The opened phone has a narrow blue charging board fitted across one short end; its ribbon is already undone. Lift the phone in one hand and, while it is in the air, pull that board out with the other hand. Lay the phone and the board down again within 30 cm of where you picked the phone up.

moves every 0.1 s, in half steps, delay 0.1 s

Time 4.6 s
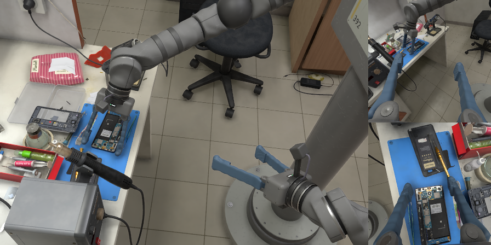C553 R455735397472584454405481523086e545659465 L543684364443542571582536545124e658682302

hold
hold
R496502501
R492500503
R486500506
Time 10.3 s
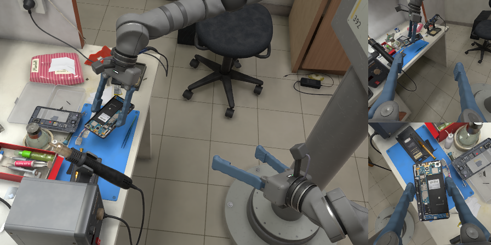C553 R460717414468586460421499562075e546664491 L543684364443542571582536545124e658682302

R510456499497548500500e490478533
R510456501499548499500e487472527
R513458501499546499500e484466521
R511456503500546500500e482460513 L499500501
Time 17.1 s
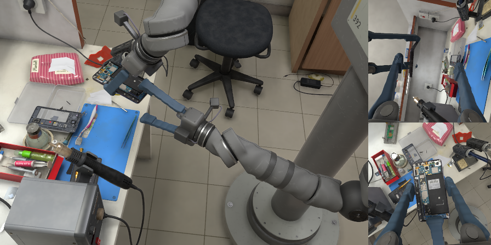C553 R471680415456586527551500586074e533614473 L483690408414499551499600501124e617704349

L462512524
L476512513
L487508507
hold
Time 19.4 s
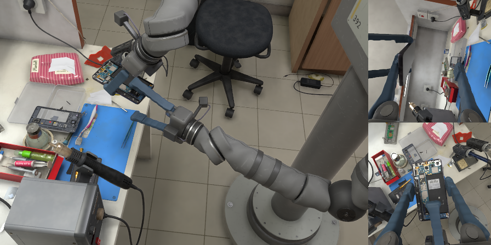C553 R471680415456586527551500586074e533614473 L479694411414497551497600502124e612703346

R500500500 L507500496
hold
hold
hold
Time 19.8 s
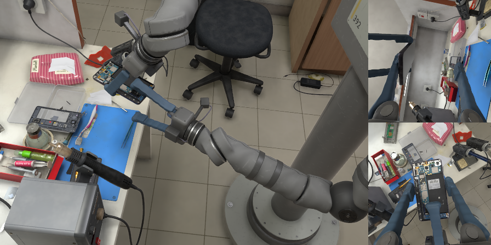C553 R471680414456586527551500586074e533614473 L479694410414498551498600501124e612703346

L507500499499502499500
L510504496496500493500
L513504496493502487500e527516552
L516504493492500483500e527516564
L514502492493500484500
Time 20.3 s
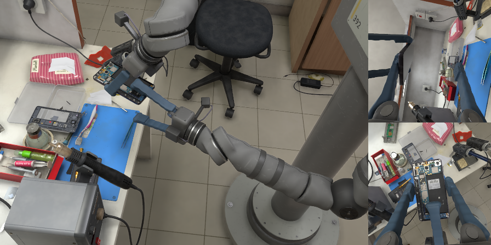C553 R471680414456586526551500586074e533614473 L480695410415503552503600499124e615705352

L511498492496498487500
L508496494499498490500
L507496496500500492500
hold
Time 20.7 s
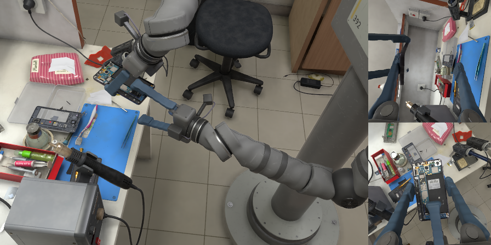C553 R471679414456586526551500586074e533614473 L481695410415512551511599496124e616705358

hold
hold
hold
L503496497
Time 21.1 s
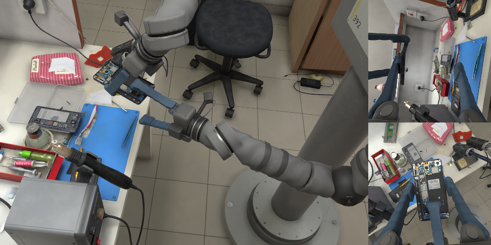C553 R471679414456586526551500586074e533614473 L482695410416514552513599495124e616705358

hold
hold
L503494497501498501500
L504494499503498500500
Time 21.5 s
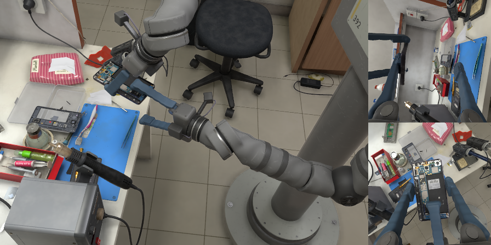C553 R471679414456586526551500586074e533614473 L482695410416514552513599495124e616705358

hold
hold
hold
hold
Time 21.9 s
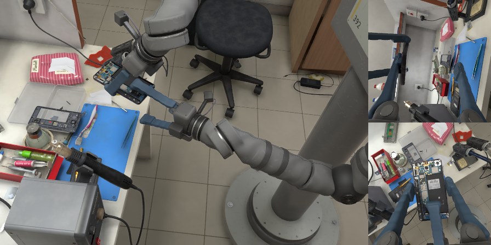C553 R471679414456586526551500586074e533614473 L482695410415514551514599496124e616706359

L504496499503500500500
L506496500506502497500
hold
hold
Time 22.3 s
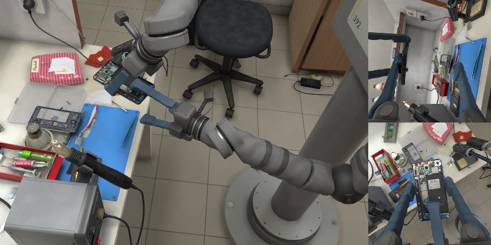C553 R471679414456586526551500586074e533614473 L482694410416515552516599498124e616705359

hold
hold
L503496500504492501500
L503496503507484499500
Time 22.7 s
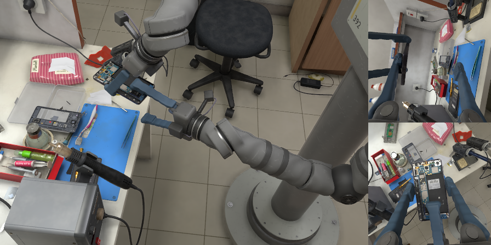C553 R471679414456586526551500586074e533614473 L482694410416515552517599498124e616706360

L506496506510478499500
L506498508508476500500
L506500508506478500500
L504500510506484500500e523498557
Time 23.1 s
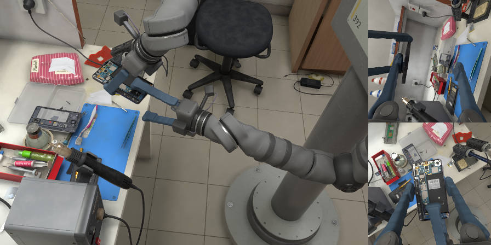C553 R471680415456586527551500586074e533614473 L483694411411514543517598505124e621706373

L503500511e514500525
L503500511503496503500e507502501
L503500511501498504500e504502496
L503502511501498504500e506502494
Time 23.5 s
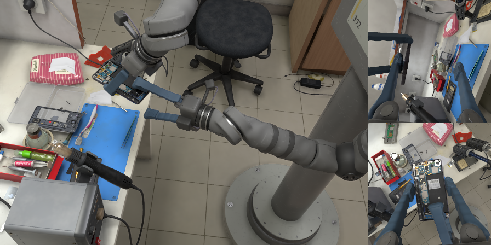C553 R471680415456586527551500586074e533614473 L483694413409512539516598507124e623706376

Le503502497
hold
hold
hold
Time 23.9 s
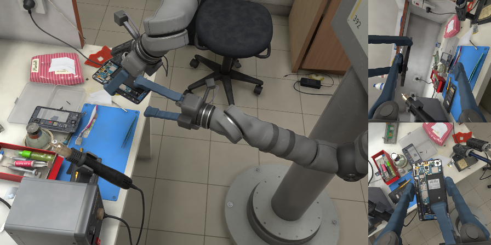C553 R471680415456586527551500586074e533614473 L484694414408511539515599508124e624706376

L499498501500504503500
L499498501500506506500
L496496501499508510500
L496496501499508510500
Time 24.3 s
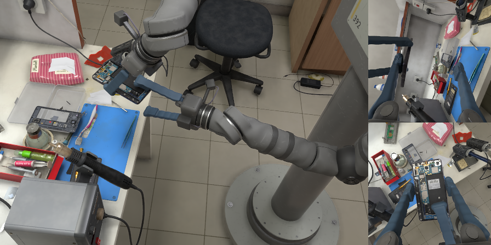C553 R471680415456586527551500586074e533614473 L483694414409509541513599507124e623707372

L496494501499508510500
L497494500499508510500
L499494501499510510500
L497494500499510510500
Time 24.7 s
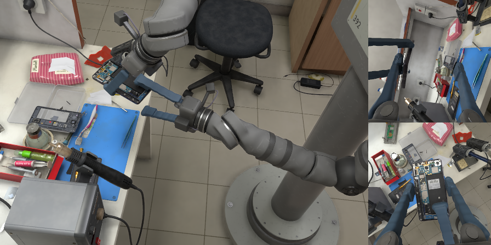C553 R471680415456586527551500586074e533614473 L483693414411504545507600506124e620707363

L497496503499510510500
L496496501499508510500
L496496501499508510500
L494496500499508510500
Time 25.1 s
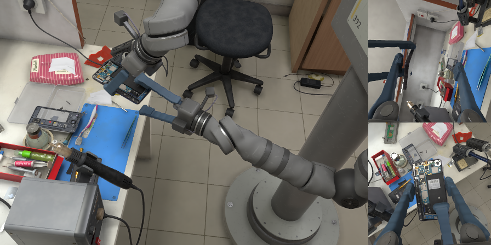C553 R471680415456586527551500586074e533614473 L482692415413500549503600505124e617705354

L489496494499506510500
L480498489497504508500
L475500483497502508500
L473500482497500508500
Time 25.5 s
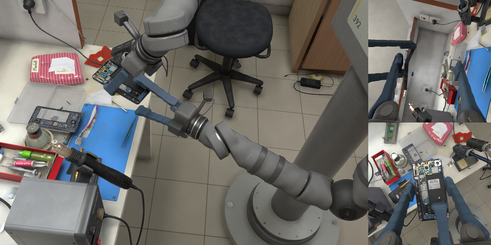C553 R471680415456586527551500586074e533614473 L479692413414496551497600504124e611702345

L480500486
hold
hold
hold
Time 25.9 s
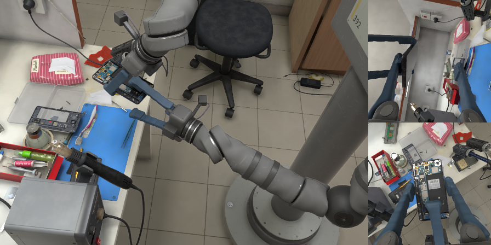C553 R471680415456586527551500586074e533614473 L477692412414494551495600503124e608700341

hold
L499504501
L497506500
L499510501
L499510501
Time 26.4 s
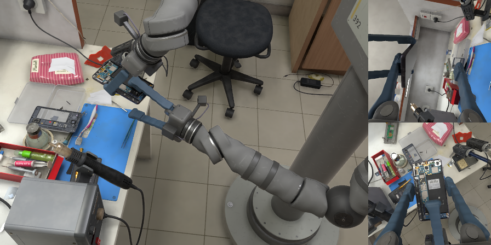C553 R471680415456586527551500586074e533614473 L477693412414494551495600503124e608700341

hold
L500504500
hold
hold
L501502499
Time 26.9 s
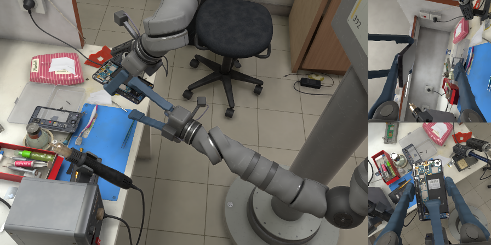C553 R471680415456586527551500586074e533614473 L477693412414494551495600503124e607700341

L506502497
L507504496
L508504494
L510504493
L510502493
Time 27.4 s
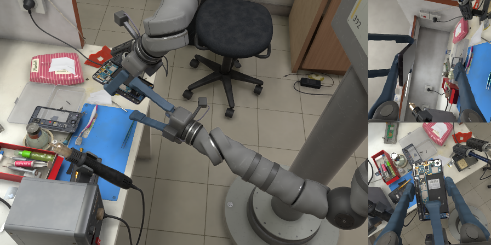C553 R471680415456586527551500586074e533614473 L478694411414494551495600503124e609700340

L507502496
hold
hold
L507502499497502494500
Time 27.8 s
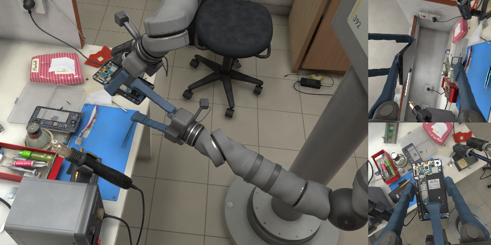C553 R471680415456586527551500586074e533614473 L479694411414495551496600503124e609700340

L513504496494502489500
L516504493490502484500e533520544
L516504490490500482500e534522554
L514502492493500484500
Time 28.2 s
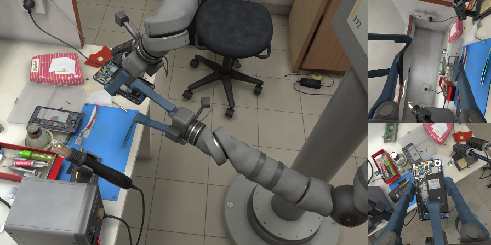C553 R471680414456586526551500586074e533614473 L480695410415504552503600498124e613703345

L510500493496498487500
L510496496499498490500
L508496497501500493500
L507496499501500496500
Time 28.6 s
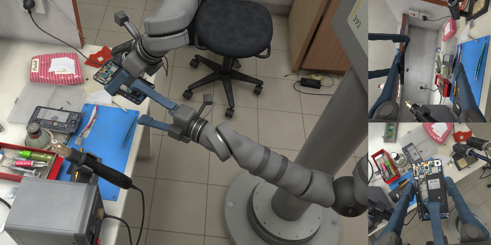C553 R471680414456586526551500586074e533614473 L482695410415512552511599496124e615704351

hold
hold
L503496497
hold
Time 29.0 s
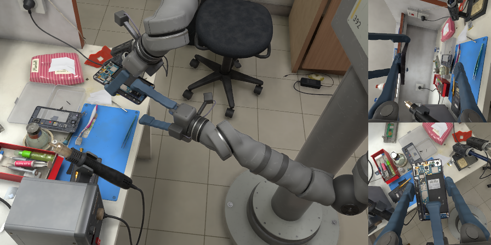C553 R471679414456586526551500586074e533614473 L482695409415513551512599496124e615704351

hold
L504496499503500500500
L506496500504500496500
hold
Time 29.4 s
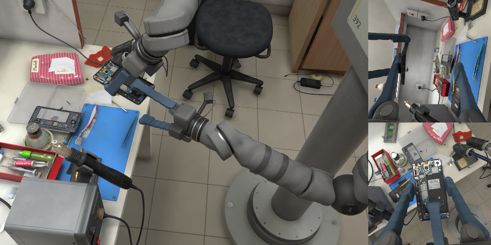C553 R471679414456586526551500586074e533614473 L482695409415513552513599497124e615704352

hold
L504498499
hold
hold
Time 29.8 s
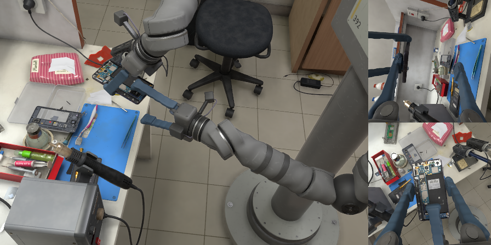C553 R471680415456586527551500586074e533614473 L482694409415513552514599498124e615705352

hold
L499498501501500504500
L494496503503500508500
L493494504504500510500
L492494503506500511500
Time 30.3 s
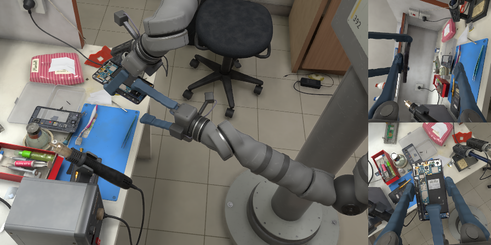C553 R471680415456586527551500586074e533614473 L482694410415509552511599499124e615704351

L492494503506500511500
L493492501506500511500
L492492503504500513500
L492492503504498513500
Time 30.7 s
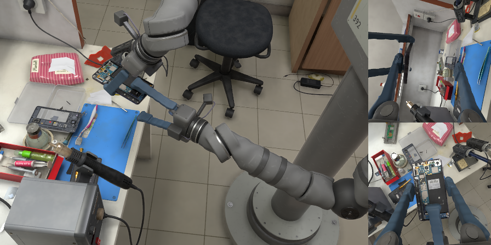C553 R471680415456586527551500586074e533614473 L481693410415503552505600502124e614703347

L490494504504498513500
L489496506504498513500
L484496507501500513500
L483500506500500511500
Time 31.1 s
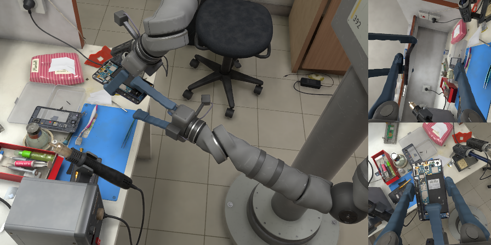C553 R471680415456586527551500586074e533614473 L478692411414495551497600504124e611702344

L487500504
L493502501499500504500
hold
hold
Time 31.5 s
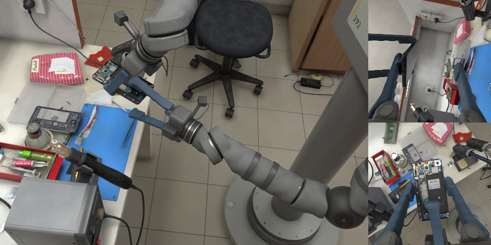C553 R471680415456586527551500586074e533614473 L477692412414493551494600503124e608700341

hold
L500500500
hold
L499502501
L499506501
L499510501
L499510499
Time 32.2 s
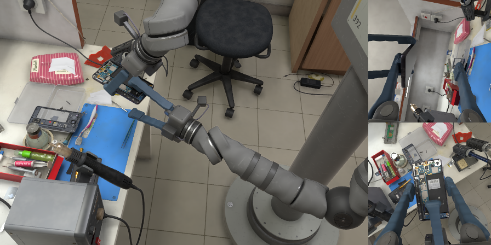C553 R471680415456586527551500586074e533614473 L477693412414493551494600503124e607700340

hold
L500504500
hold
hold
L501502499
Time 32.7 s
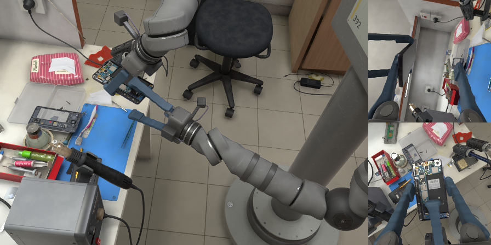C553 R471680415456585527551500586074e533614473 L477694412414493551494600503124e607699339

L506502497
L507504496
L510504496
L510504496
L510502496
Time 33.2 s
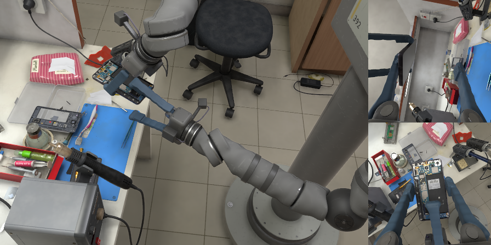C553 R471680415456586527551500586074e533614473 L478694411414494551494600503124e608699339

L507502496
hold
hold
hold
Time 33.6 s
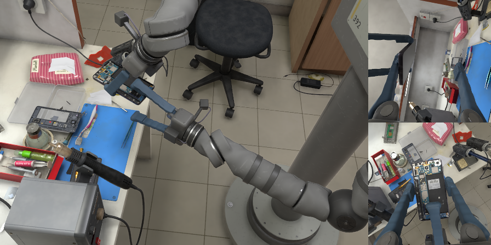C553 R471680415456586527551500586074e533614473 L479694411414494551495600503124e609700339

L507502499499500496500
L511504494493500490500
L513504493490500484500
L514504492490500482500e538526569
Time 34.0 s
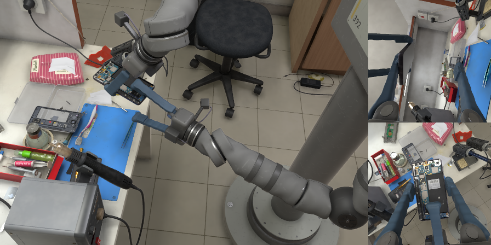C553 R471680415456586526551500586074e533614473 L480695410415501552501600499124e612702343

L514502492493498482500e531520565
L513500493496496484500e525516557
L511498494499496487500e520512548
L510498496503496489500e517508542
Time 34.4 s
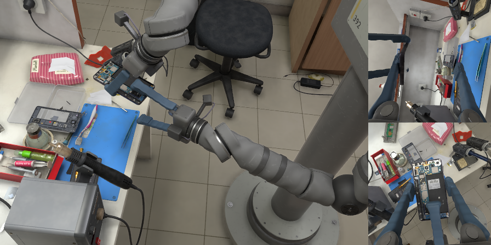C553 R471680414456586526551500586074e533614473 L481695410415510551510599496124e615705353

L508498497503496492500e513506530
Le508504517
hold
hold
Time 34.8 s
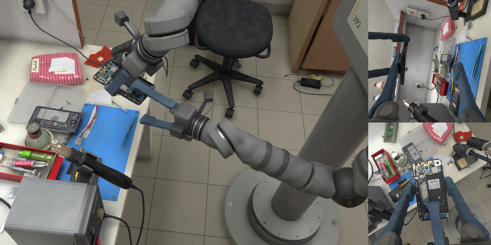C553 R471679414456586526551500586074e533614473 L482695410414514550514599497124e617705357

hold
L504496501504496499500
L507496501507492496500
L508496506507490493500
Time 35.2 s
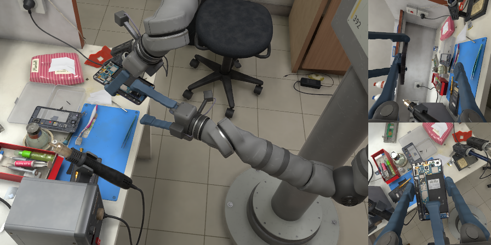C553 R471680414456586526551500586074e533614473 L482695410414514549516599499124e617706360

L510498504507488493500
hold
L506500503504494499500
hold
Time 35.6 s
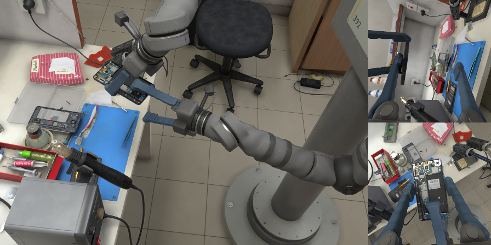C553 R471680415456586527551500586074e533614473 L483695411412517545520598503124e619706367

L504500499
hold
hold
L503500500503496503500
L504500504504494504500
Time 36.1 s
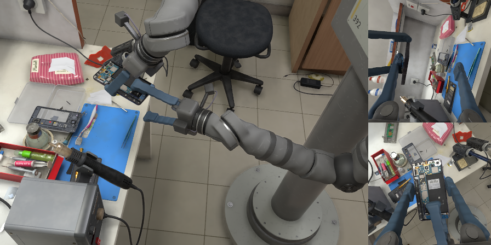C553 R471680414456586527551500586074e533614473 L483695411412517545520598503124e620706368

L504500507504492504500
L504500510506492506500
L504500510504492507500
L504500510504492507500
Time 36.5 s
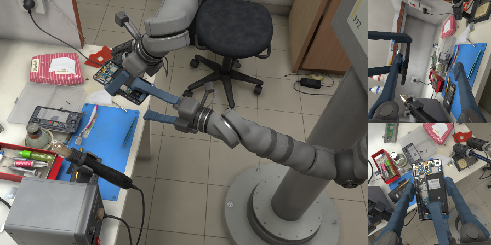C553 R471680415456586527551500586074e533614473 L483695412410514542518598506124e622706373

L504500513504494507500
L504500510504496507500
hold
hold
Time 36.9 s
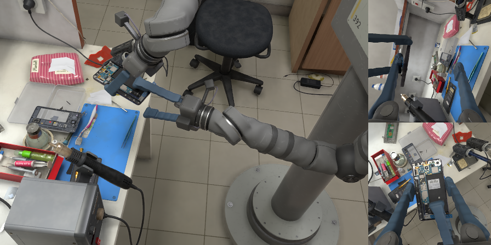C553 R471680415456586527551500586074e533614473 L483695414409511539515598508124e623706375

L503502503
hold
hold
hold
